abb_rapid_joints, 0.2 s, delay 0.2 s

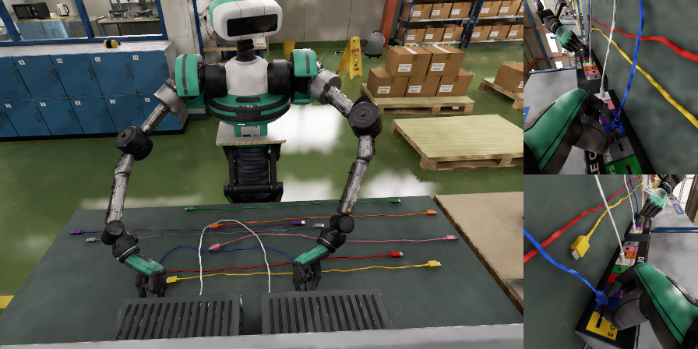R joints 49 43 -59 54 122 -41 -136, 633 -285 48, 71 1 -71, -4 100 -2, 8, tips 19 31 124, 17 64 126, 6 46 63, -10 44 56, -22 42 51. L joints 81 36 -124 67 41 18 -18, 627 151 46, 78 -6 -62, 8 100 0, 2, tips 16 -36 123, 17 -61 125, 7 -45 62, -10 -43 56, -22 -42 51. Torso joints 336. Base. Camera 1079 38 795, -81 0 -59, 2 100 -3
T_ROB_R: MoveAbsJ [49.4,42.7,-58.9,54.0,121.9,-40.8,-136.0], vmax, fine, tool0;
T_ROB_R: g_MoveTo 8.3;
T_ROB_R: Set_thumb [19.0,31.3,124.1];
T_ROB_R: Set_index [16.9,63.5,125.7];
T_ROB_R: Set_middle [6.3,45.7,62.7];
T_ROB_R: Set_ring [-10.3,43.6,56.2];
T_ROB_R: Set_little [-22.0,41.7,50.5];
T_ROB_L: MoveAbsJ [80.7,35.7,-123.8,66.9,41.2,17.9,-17.9], vmax, fine, tool0;
T_ROB_L: g_MoveTo 2.5;
T_ROB_L: Set_thumb [16.2,-35.9,123.4];
T_ROB_L: Set_index [16.6,-61.3,124.7];
T_ROB_L: Set_middle [6.8,-45.4,62.4];
T_ROB_L: Set_ring [-10.1,-42.9,55.7];
T_ROB_L: Set_little [-21.9,-41.7,50.8];
Set_torso [336.0];
Set_base [0.0,0.0,0.0];

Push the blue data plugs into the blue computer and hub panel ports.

T_ROB_R: MoveAbsJ [42.5,46.1,-54.8,61.7,124.3,-34.8,-140.2], vmax, fine, tool0;
T_ROB_R: g_MoveTo 10.6;
T_ROB_R: Set_thumb [17.0,28.6,124.0];
T_ROB_R: Set_index [15.9,65.6,125.7];
T_ROB_R: Set_middle [6.3,43.7,68.7];
T_ROB_R: Set_ring [-10.3,42.6,58.2];
T_ROB_R: Set_little [-21.0,38.7,53.5];
T_ROB_L: MoveAbsJ [83.2,33.1,-127.3,65.3,39.9,16.2,-15.4], vmax, fine, tool0;
T_ROB_L: g_MoveTo 0.0;
T_ROB_L: Set_thumb [18.2,-62.6,111.4];
T_ROB_L: Set_index [20.7,-33.6,111.9];
T_ROB_L: Set_middle [6.8,-45.5,62.4];
T_ROB_L: Set_ring [-10.4,-42.4,55.9];
T_ROB_L: Set_little [-21.4,-41.3,51.5];
Set_base [0.0,0.1,0.0];
